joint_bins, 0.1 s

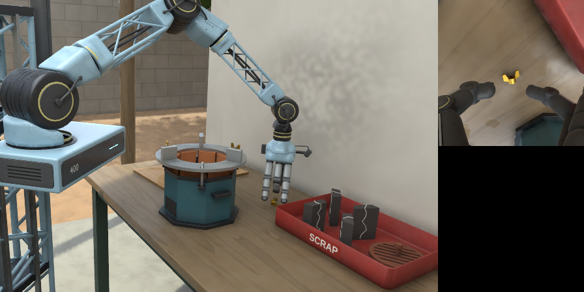R joints -65 59 -35 88 42 47 104, 609 505 59, 0 -1 -100, 0 -100 1, 47, tips 0 -37 158, 30 123 159, 0 34 160, -30 124 157. Torso joints 480. Base. Camera 679 -915 576, -19 95 -26, 98 21 5

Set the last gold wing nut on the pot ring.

126 129 126 129 132 126 138 80 128 128 128 128 128 128 128 128 128 128 128 128 128 128 128 128
